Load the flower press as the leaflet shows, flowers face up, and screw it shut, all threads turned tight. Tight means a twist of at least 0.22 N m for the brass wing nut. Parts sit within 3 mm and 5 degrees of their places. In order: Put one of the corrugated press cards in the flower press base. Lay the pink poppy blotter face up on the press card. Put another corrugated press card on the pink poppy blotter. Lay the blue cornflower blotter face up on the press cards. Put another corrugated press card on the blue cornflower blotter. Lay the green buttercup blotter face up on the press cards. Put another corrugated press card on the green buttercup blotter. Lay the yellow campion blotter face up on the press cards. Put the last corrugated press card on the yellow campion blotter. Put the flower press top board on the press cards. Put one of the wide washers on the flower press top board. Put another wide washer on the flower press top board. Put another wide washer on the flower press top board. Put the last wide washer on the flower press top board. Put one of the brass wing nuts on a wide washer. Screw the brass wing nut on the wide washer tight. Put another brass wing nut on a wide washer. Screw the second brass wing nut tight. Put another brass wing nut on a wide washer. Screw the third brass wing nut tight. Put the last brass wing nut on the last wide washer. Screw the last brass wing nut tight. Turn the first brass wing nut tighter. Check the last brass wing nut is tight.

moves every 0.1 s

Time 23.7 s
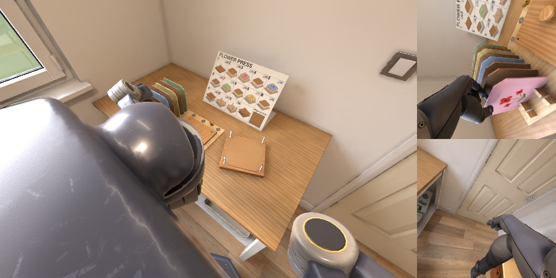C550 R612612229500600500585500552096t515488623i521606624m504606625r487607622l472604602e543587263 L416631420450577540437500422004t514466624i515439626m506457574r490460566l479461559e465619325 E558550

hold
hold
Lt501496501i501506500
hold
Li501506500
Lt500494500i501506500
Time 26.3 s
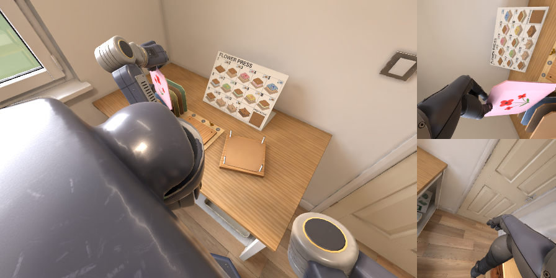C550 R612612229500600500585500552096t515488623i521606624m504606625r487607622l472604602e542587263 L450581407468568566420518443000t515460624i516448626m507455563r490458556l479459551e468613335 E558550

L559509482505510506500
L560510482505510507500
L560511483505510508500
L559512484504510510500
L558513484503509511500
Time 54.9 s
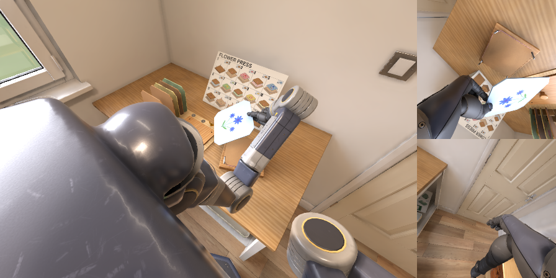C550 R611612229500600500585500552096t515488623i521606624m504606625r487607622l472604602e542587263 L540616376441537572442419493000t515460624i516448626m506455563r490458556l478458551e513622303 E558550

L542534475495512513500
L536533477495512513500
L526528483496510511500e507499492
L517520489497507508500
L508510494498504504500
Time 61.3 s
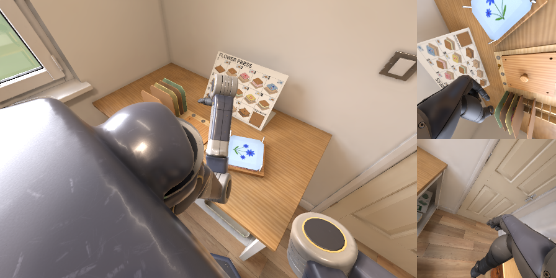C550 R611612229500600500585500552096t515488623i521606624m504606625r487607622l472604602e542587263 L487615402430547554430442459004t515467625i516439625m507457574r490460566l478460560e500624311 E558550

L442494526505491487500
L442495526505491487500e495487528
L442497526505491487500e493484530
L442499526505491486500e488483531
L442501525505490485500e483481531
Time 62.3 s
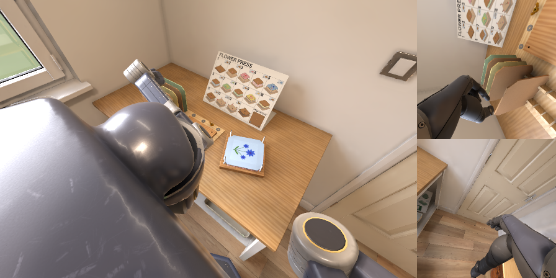C550 R612612229500600500585500552096t515488623i521606624m504606625r487607622l472604602e543587263 L428620430447575541434495425004t515467625i516439625m507457574r490460566l478460560e484606341 E558550

L490506504503496494500
hold
hold
hold
L499507498
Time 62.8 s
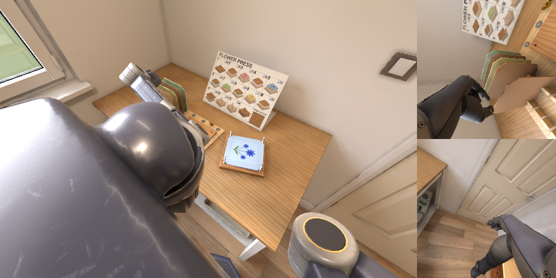C550 R612612229500600500585500552096t515488623i521606624m504606625r487607622l472604602e542587263 L426621432450576541437500422004t515467625i516439625m507457574r490460566l478460560e483606342 E558550

L499514498
L499515498
L500512498
L500511498
L500510499
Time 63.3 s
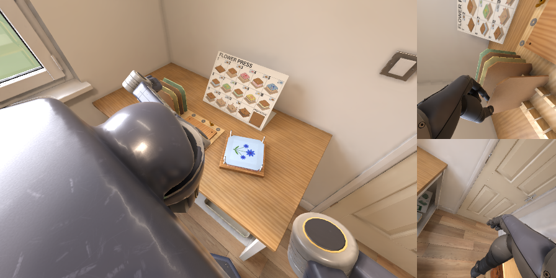C550 R612612229500600500585500552096t515488623i521606624m504606625r487607622l472604602e543587263 L426629431450576541437500422004t515467625i516439625m507457574r490460566l478460560e483609339 E558550

L500506499
hold
hold
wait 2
Lt500495500i500503501
Lt500494500
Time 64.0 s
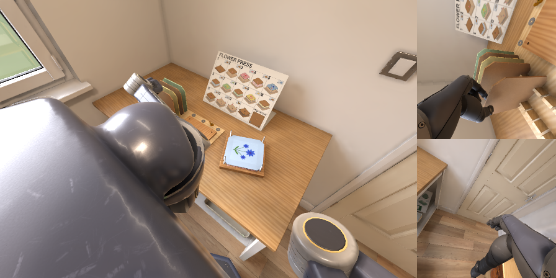C550 R612612229500600500585500552096t515488623i521606624m504606625r487607622l472604602e543587263 L426631432450576541437500422003t515467625i515440625m507457574r490460566l478460560e482609339 E558550

Li500505500
Lt500495500i501507500
Lt500495500i501507500
Lt501496499i501505499
Lt501491496i501509496m500500498r500500498l501500498
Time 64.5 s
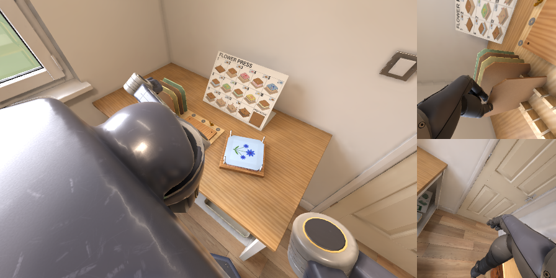C550 R612612229500600500585500552096t515488623i521606624m504606625r487607622l472604602e542587263 L426631432450576541437500422000t515462625i516447626m507457574r490460566l478460560e482609339 E558550

Lt502485494i502513494m500500497r500500497
Lt502483493m500500497l501500497
L499497498i502510495m500500497r500500497
L499485498m500500497r500500497l500500498
L500471498t501487495i502513494m500500497l500500498
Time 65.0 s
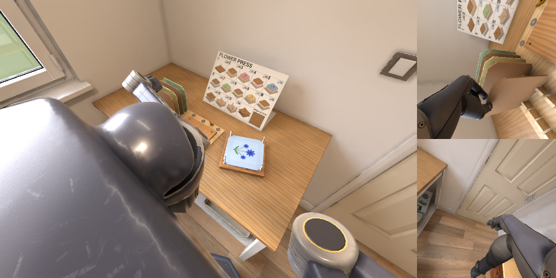C550 R612612229500600500585500552096t515488623i521606624m504606625r487607622l472604602e543587263 L425626431450576541437500422000t515459624i516446626m507457569r490460562l479460556e482608339 E558550

L500459499m500500497r500500497l500500498
L500451499499500500500e499478517
L501445497499501501500m500500497r500499497l500499498e499474519
L508443495499503503500
L526457486497508510500t502488496m500500497r500499498l500499498
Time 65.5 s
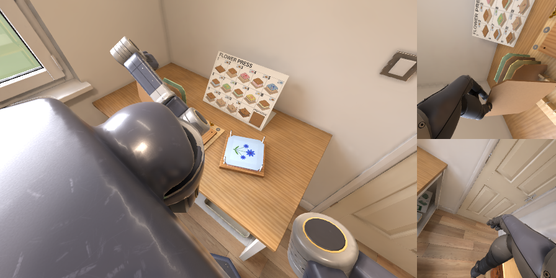C550 R612612229500600500585500552096t515488623i521606624m504606625r487607622l472604602e543587263 L428599430448575542434496425000t514459624i516446625m507456565r490459558l478459553e482598347 E558550

L545475477494514516500
L555490472494515518500m500499498r500499498l500499498
L557497471495514516500
L557502471495512514500e526521477
L556505471495511512500t503487495i502513495r499498499
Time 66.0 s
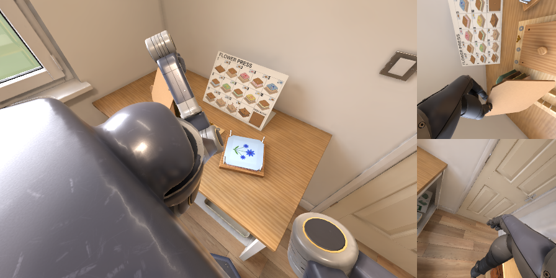C550 R611612229500600500585500552096t515488623i521606624m504606625r487607622l472604602e542587263 L458595416439562550423468445000t514460624i516446625m507455563r490458556l478458551e494607338 E558550

L556507471495511512500
L556509471495510512500
L556511471496510511500
L555511471496509510500
L555512471496509510500
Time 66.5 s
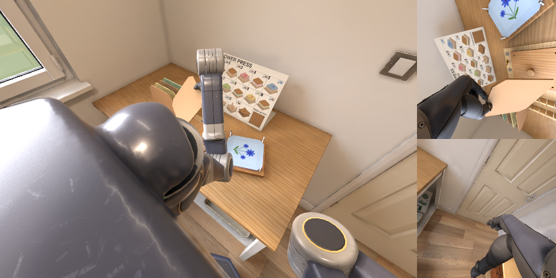C550 R611612229500600500585500552096t515488623i521606624m504606625r487607622l472604602e542587263 L489600400436552557423447463000t515459624i516446625m507455563r490457556l478458551e502617323 E558550

L554514472496509510500
L553515472496509510500
L553516472496509510500
L553517472496509510500
L553519472496509511500e509503482
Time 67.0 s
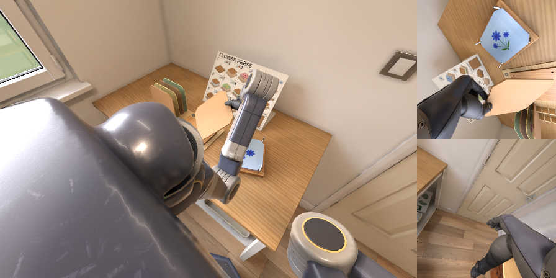C550 R611612229500600500585500552096t515488623i521606624m504606625r487607622l472604602e542587263 L519609385437544565431430480000t515459624i516446625m507455563r490457556l478458551e505623311 E558550

L552520473496510511500e510501484
L551522473496511511500
L550524473496511512500
L548526474496511513500
L544528477495512513500
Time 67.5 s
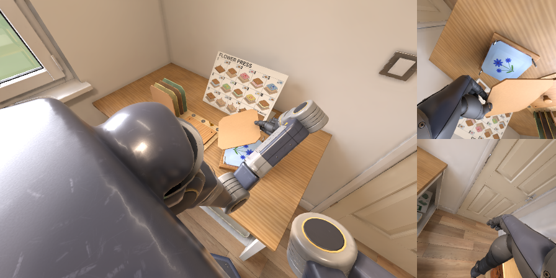C550 R611612229500600500585500552096t515488623i521606624m504606625r487607622l472604602e542587263 L547622371442534574448415499000t515459624i516446625m507455563r490457556l478458551e510623304 E558550

L538528479495512513500
L528523484496510511500
L518517490497508508500
L508509495
hold
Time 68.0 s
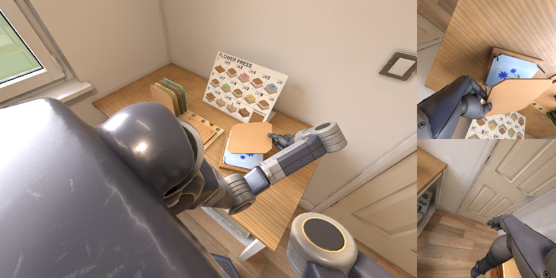C550 R611612229500600500585500552096t515488623i521606624m504606625r487607622l472604602e542587263 L558632366448529580463408510000t515459624i516446625m507455563r490457556l478458551e514621302 E558550

hold
hold
hold
L500512500500501498500
L501526500500501496500
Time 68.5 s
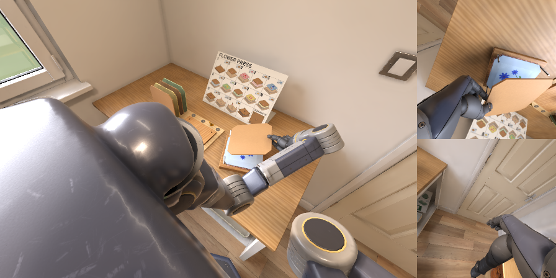C550 R611612229500600500585500552096t515488623i521606624m504606625r487607622l472604602e542587263 L559636366449531581460409510000t515459624i516446625m507455563r490457556l478458551e513622302 E558550

L500532500500501497500
L499531500501501498500
L496526500
L494520500501501502500
L492514501501501504500
